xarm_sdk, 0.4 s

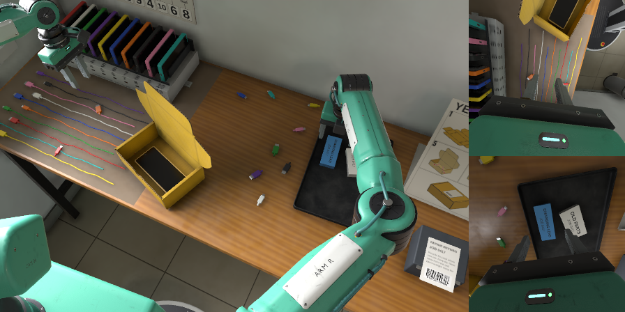R 767 -344 94, -1 0 -100, -1 -100 0, 74. L 635 362 241, -8 -15 -99, -99 15 6, 35. Base. Camera 94 -314 1044, 47 20 -86, 34 -94 -4
right.set_servo_cartesian([766.9, -344.1, 94.0, 179.8, 0.7, -0.6])
right.set_gripper_position(576)
left.set_servo_cartesian([634.9, 362.3, 241.4, 176.5, -9.1, -97.9])
left.set_gripper_position(274)
base.move(0.0, 0.0, 0.0)

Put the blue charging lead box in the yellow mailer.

right.set_servo_cartesian([758.3, -340.3, 34.9, 179.7, 0.1, -1.1])
right.set_gripper_position(437)
left.set_servo_cartesian([634.7, 362.5, 241.4, 176.5, -9.1, -97.9])
base.move(0.0, -0.1, 0.0)
